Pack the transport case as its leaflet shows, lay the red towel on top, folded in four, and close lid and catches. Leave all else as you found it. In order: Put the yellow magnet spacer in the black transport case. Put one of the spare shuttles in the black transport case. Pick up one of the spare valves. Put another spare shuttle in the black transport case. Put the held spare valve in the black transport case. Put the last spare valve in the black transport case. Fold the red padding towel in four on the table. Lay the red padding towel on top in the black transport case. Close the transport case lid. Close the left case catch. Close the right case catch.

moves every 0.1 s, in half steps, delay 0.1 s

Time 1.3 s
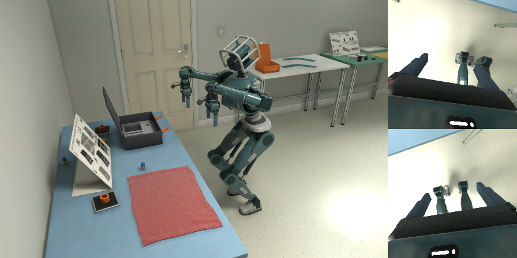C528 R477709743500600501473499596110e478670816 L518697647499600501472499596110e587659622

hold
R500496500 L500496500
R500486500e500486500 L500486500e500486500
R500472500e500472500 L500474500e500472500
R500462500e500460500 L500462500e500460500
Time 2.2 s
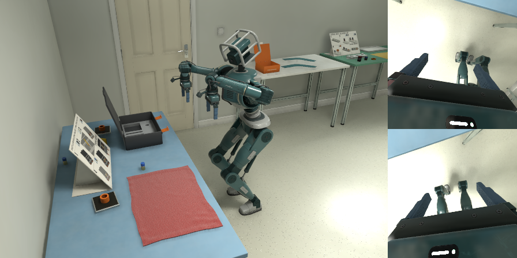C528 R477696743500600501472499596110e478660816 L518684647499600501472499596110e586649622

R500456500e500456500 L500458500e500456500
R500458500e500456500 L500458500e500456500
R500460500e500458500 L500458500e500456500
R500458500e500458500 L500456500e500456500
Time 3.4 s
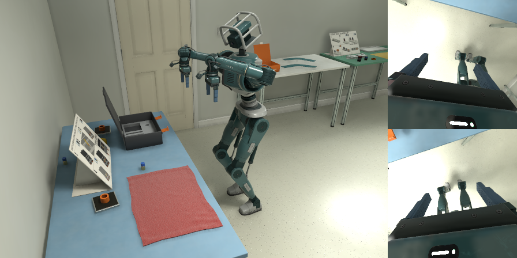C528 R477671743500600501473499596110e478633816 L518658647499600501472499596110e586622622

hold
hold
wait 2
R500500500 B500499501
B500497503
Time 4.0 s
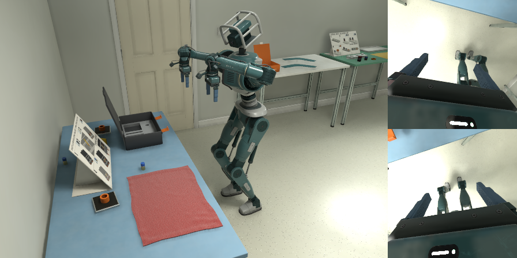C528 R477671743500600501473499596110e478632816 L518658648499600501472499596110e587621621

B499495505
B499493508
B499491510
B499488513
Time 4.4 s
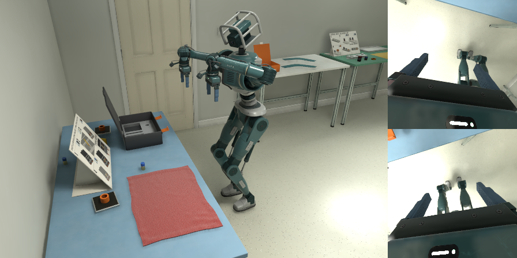C528 R477671744500600501471499596110e477632816 L520658648499600501470499596110e588621623

B499486515
B499484517
B498482519
B498479522
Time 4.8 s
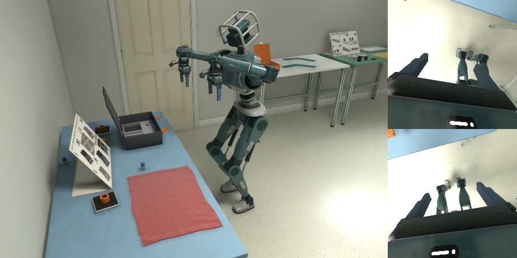C528 R476671745500600501467499594110e473632817 L523658652499600501466499594110e592621629

B498477524
B498476526
B498474527
B498472529
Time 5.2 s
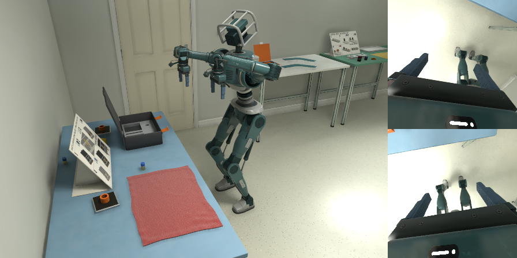C528 R475671747500600501461499592110e467632819 L528658657499600501460499592110e599621640

B498471531
B498469533
B498467535
B497466536
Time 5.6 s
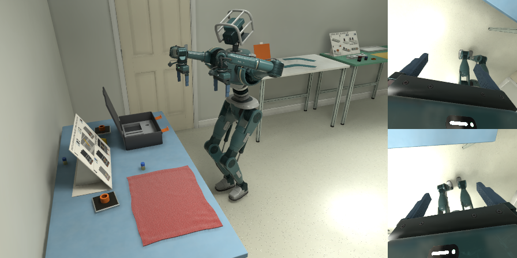C528 R473671749500600501452499588110e458632820 L534658665499600501452499588110e606621654

B497465537
B497464539
B498463540
B498462541
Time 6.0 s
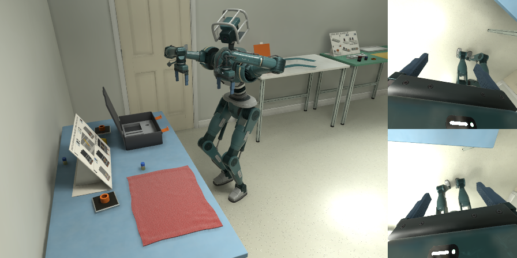C528 R471671752500600501443499582110e448632821 L541658675499600501442499582110e614621672

B498461542
B497460543
B497459543
B497459543
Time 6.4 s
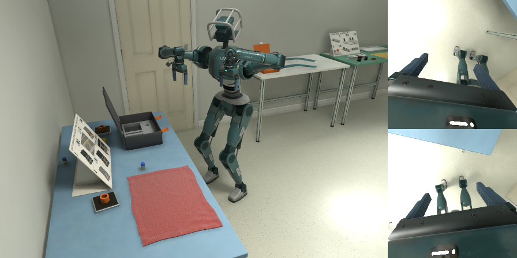C528 R468671754500600501433499574110e437632820 L547658686499600500433499574110e620621693

B497459543
B497459544
B498458544
B498458544
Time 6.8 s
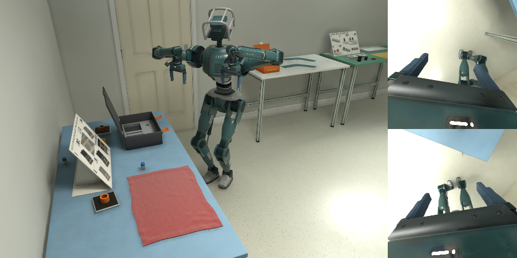C528 R464671757500600501424499565110e425632818 L552658700499600500424499564110e623621715

B497459544
B497459544
B497459543
B497460542
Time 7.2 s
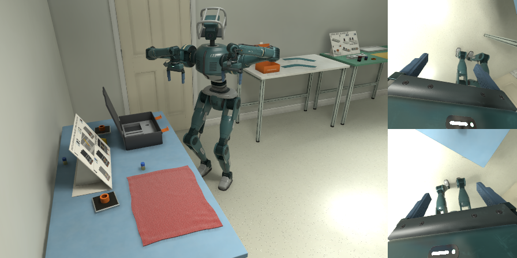C528 R461671759500600501416499555110e414632814 L555658713499600500416499554110e623621738

B498461542
B498462541
B497463540
B497464538
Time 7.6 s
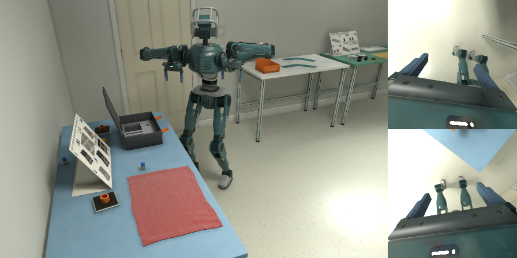C528 R457671760499600501410499544110e403632809 L556658727499600500410499543110e620621760

B498465537
B498466536
B498467535
B497469533
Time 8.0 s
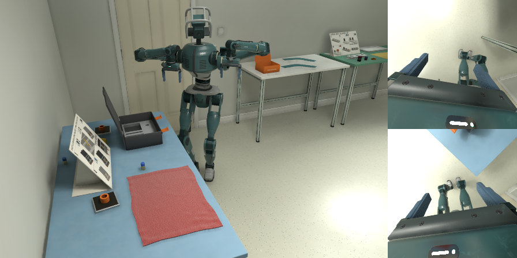C528 R453671761499600501406499533110e394632803 L555658739499600500405499533110e616621779

B497471531
B498473529
B498474528
B498476526
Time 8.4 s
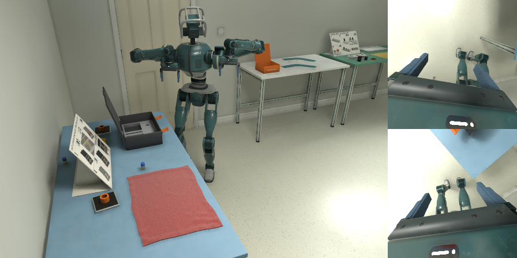C528 R450671761499600501403499524110e388632798 L554658749499600500403499524110e610621795

B498477524
B498480521
B499482519
B499484517
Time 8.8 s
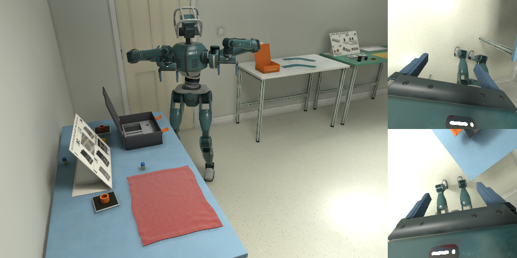C528 R448671761499600501402499517110e383632793 L552658756499600500401499517110e605621806

B499486515
B499488512
B499490510
B499493508
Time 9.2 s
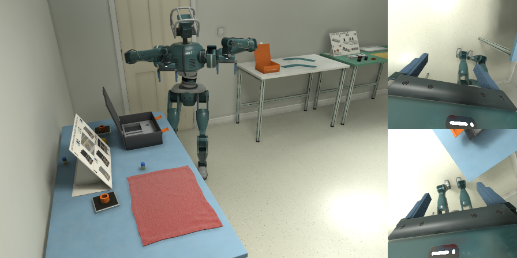C528 R446671761499600500401499513110e380632790 L550658761499600500401499512110e602621813

B499496505
B500498503
B500498502
B498497504
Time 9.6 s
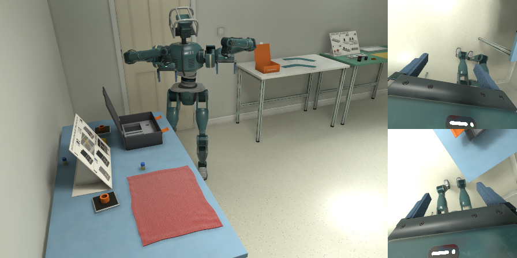C528 R446671761499600500401499511110e379632789 L550658763499600500401499510110e600621816

B496494509
B495491515
B494487520
B492484524
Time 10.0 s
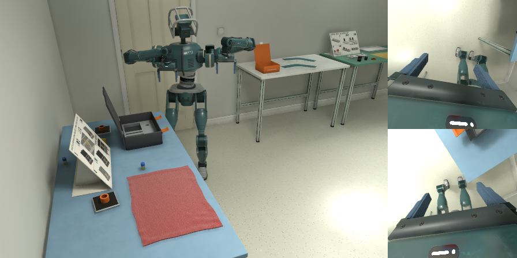C528 R446671762499600500400499509110e379632788 L551658766499600500400499508110e599621820

B491481529
B489479533
B488476538
B487474542
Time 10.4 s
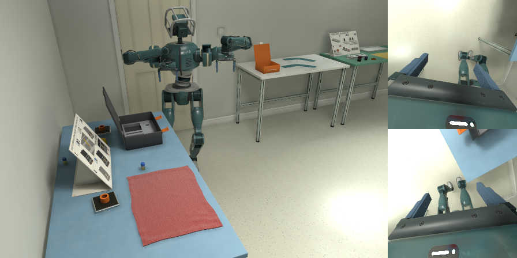C528 R447671764499600500400499500110e378632785 L551658777499600500400499500110e595621835

B486471545
B485469548
B484466552
B483465555
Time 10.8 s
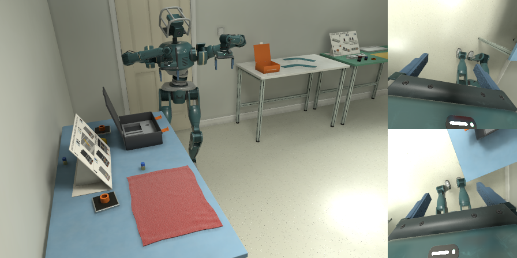C528 R449671768499600500401499487110e377632779 L550658794499600499401499486110e586621858

B482463557
B482462560
B482460562
B481460562
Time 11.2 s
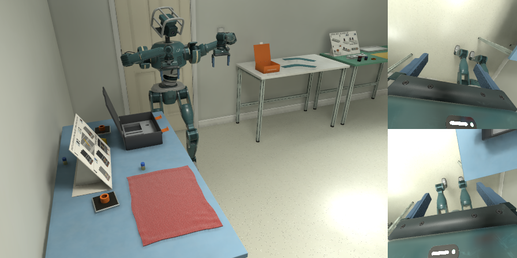C528 R450671773499600500404499471110e377632772 L545658816499600499405499470110e569621885

B481459563
B481459564
B481458565
B480458564
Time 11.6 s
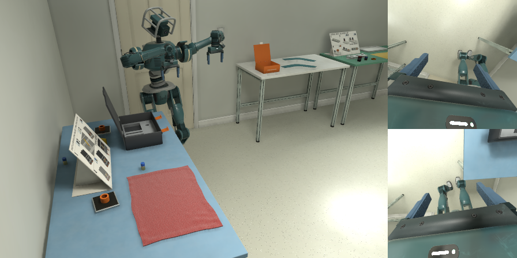C528 R450671779499600500412499453110e379632764 L535658839499600499412499452110e546621911

B480459563
B481460562
B482461561
B482462559
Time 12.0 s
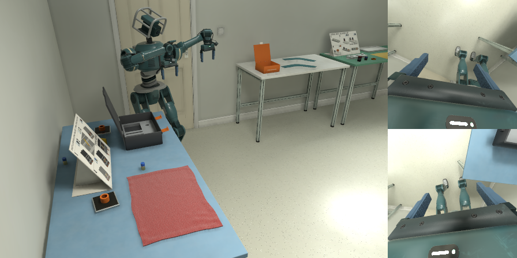C528 R448671785499600500422499437110e382632757 L521658860500600499423499437110e519621933

B483463557
B483465555
B484467552
B485469548
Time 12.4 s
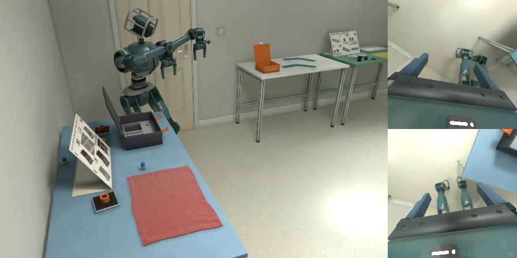C528 R447671790499600500434499425110e386632751 L505658876500600499435499424110e490621948

B486471544
B487474541
B488477537
B490480533
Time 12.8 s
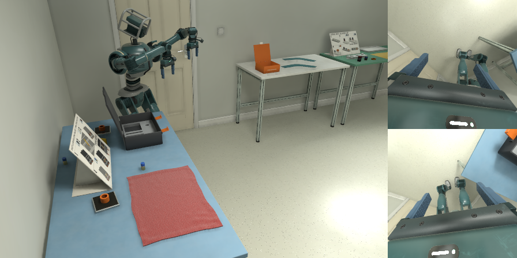C528 R445671793499600500445499417110e389632747 L491658887500600499445499416110e467621956

B491482528
B492485523
B494488519
B496491514
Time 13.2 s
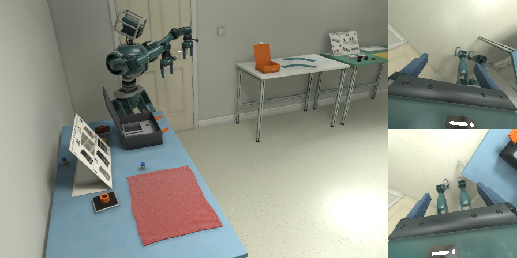C528 R443671795499600500452499412110e392632745 L481658893500600499453499412110e451621959

B497494509
hold
hold
hold
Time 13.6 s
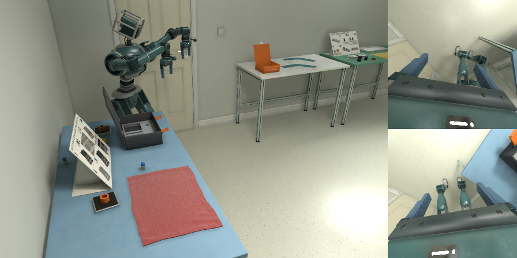C528 R443671796499600500455499411110e393632744 L478658894500600499455499411110e446621960

hold
hold
R489500493500504500500
R475498483500510500496
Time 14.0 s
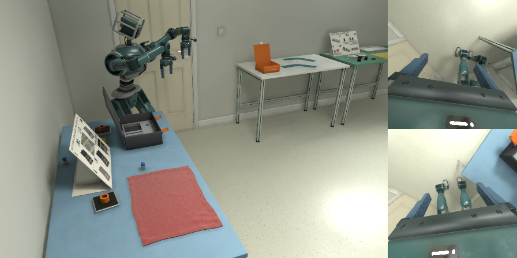C528 R443671796499600500455499411110e393632744 L478658894500600499455499411110e446621960

R451498469500518500500
R431496455500526500495
R417496447500532500500
R410496443500534500497
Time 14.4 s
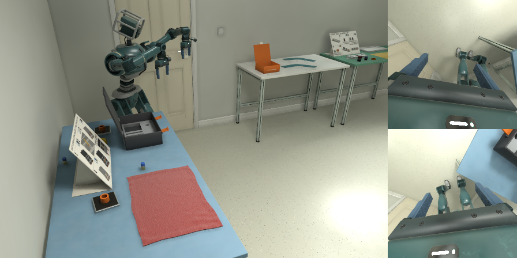C528 R433670790500600500444499417104e384632737 L478658895500600499455499411110e446621960

R406496440501536502500
R406496440501536502497
R408496439501536502500e381508475
R408496439501534502497
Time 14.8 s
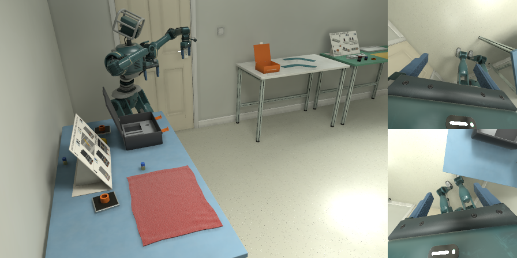C528 R414669778500600500424500435098e362635728 L478658894500600499455499411110e446621960

R406496440500534500500
R406496440500536500497
R406494440501536502500
R411494440499534503497
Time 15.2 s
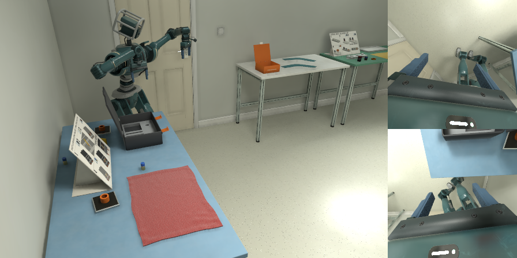C528 R394669765501600500410501456092e334639727 L478658894500600499455499411110e446621960

R428496451499528503500
R447498464501522502500
R456498471500518500500
R456498471500516500496
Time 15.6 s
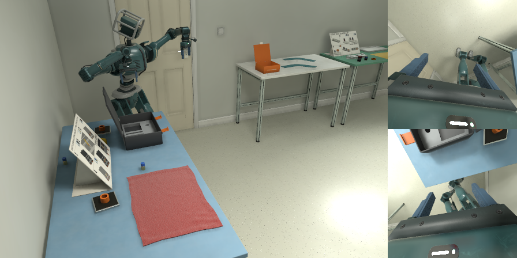C528 R378668755500600501403500476089e314644732 L478658895500600499455499411110e446621960

R442498463500520500500e429504540 Le500498500
R424496448500530500497e407494561 Le500498500
R411496440499534503500e398486579
R406496440500536500497e408478588
